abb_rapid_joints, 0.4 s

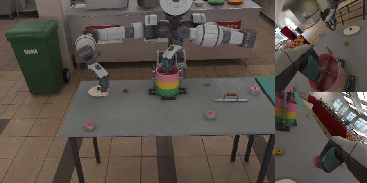R joints 129 74 -86 87 113 -64 -36, 773 -497 119, 3 3 -100, 71 70 5, 1, tips 21 42 153, 24 71 154, 9 55 79. L joints 134 33 -81 119 74 -72 48, 654 -80 181, 3 0 -100, -75 66 -2, 8, tips 22 -38 154, 24 -79 155, 9 -55 80. Torso joints 282. Camera 2251 -185 1001, -85 -6 -53, -4 100 -4
T_ROB_R: MoveAbsJ [129.2,74.2,-86.0,86.9,112.5,-63.7,-35.9], vmax, fine, tool0;
T_ROB_R: g_MoveTo 1.0;
T_ROB_R: Set_thumb [21.3,41.6,152.6];
T_ROB_R: Set_index [24.3,70.9,154.3];
T_ROB_R: Set_middle [9.1,55.2,79.3];
T_ROB_L: MoveAbsJ [133.7,33.5,-81.2,118.6,73.8,-72.0,47.5], vmax, fine, tool0;
T_ROB_L: g_MoveTo 8.4;
T_ROB_L: Set_thumb [21.8,-38.4,153.6];
T_ROB_L: Set_index [23.8,-79.4,154.6];
T_ROB_L: Set_middle [9.0,-55.1,80.5];
Set_torso [282.1];

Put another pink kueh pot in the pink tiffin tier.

T_ROB_R: MoveAbsJ [133.1,73.2,-86.2,97.7,107.5,-62.7,-21.5], vmax, fine, tool0;
T_ROB_R: g_MoveTo 0.0;
T_ROB_R: Set_thumb [22.4,50.0,150.1];
T_ROB_R: Set_index [25.4,63.3,151.8];
T_ROB_R: Set_middle [9.1,55.2,79.1];
T_ROB_L: MoveAbsJ [135.0,34.8,-79.2,115.4,77.8,-72.7,42.6], vmax, fine, tool0;
T_ROB_L: g_MoveTo 14.2;
T_ROB_L: Set_thumb [21.6,-34.3,153.6];
T_ROB_L: Set_index [23.5,-81.8,154.7];
T_ROB_L: Set_middle [9.0,-55.3,89.3];
Set_torso [281.1];
